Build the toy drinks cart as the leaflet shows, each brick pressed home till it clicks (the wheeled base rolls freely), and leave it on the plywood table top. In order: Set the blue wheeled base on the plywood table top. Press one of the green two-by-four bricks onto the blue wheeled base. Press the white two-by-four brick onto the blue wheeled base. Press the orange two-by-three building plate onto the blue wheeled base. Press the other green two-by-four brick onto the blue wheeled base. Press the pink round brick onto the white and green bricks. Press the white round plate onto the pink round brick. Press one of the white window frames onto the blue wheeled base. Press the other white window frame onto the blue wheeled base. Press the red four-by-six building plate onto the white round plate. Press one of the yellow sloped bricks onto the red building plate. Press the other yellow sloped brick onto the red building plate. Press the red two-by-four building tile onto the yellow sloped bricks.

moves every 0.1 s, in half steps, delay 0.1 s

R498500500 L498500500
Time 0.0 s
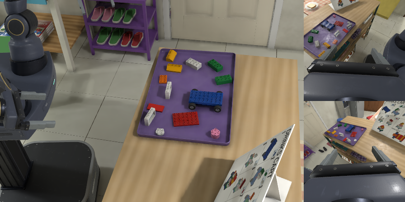C545 R409695446581546537540504408110e330631485 L431699587527561426405504469110e343634623

B504499498
B514497493
B527494487
B539490481
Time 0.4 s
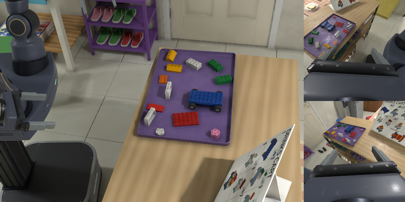C545 R411695444581546536539504408110e332631484 L434699585526561425405505471110e346634622

B549487476
B555486472
R502500498 B558485470
B560485470
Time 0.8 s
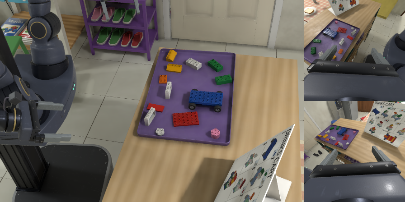C545 R425695432584546530532504405110e348631478 L460699570520561424403504478110e371634615

B556486472
B552487474
B543489478
B532492483
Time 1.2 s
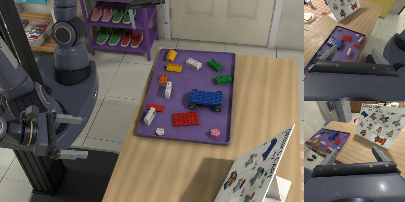C545 R440695417586546523524504403110e366631470 L485699552514562422401504486110e401634604

B518495490
hold
L496498503
hold
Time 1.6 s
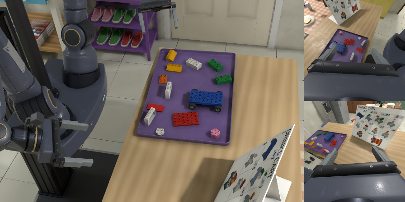C545 R443695412586546521521504402110e373631466 L491699546512562422401504489110e412634599

hold
hold
hold
hold
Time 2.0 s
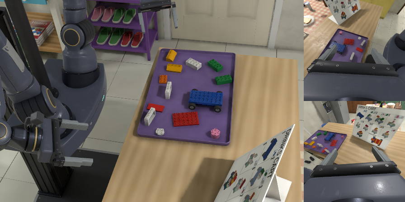C545 R443695413586546521521504402110e373631466 L492699546512561422401504488110e412634599

L514502488500496500472
L532508474500490500500
L547516466502480502500
L554522461502472502500
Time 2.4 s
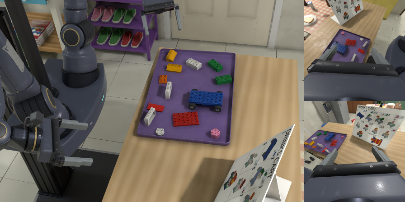C545 R443695413586546521521504402110e373631466 L496701543515562423401504483110e415634598

L556528460502468500500
L555532463504464501500
L553536463502462502500
L549540466502464502500
